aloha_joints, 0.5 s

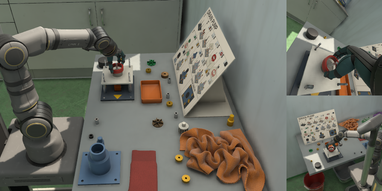R joints -13 -11 27 118 26 39 -35, 317 302 104, 0 0 -100, 49 87 0, 51, tips 12 8 105, 18 71 105, 3 71 105. Torso joints 374. Base. Camera 410 -754 809, 1 77 -63, 100 -3 -1
[-0.223, -0.186, 0.480, 2.060, 0.462, 0.673, -0.613, 0.63, 0.012, 0.008, 0.105, 0.018, 0.071, 0.105, 0.003, 0.071, 0.105, 0.374, 0.000, 0.000, 0.000]

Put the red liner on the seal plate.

[-0.221, -0.161, 0.481, 2.062, 0.459, 0.664, -0.616, 0.45, 0.012, 0.019, 0.104, 0.017, 0.064, 0.105, 0.003, 0.067, 0.105, 0.374, 0.000, 0.000, 0.000]
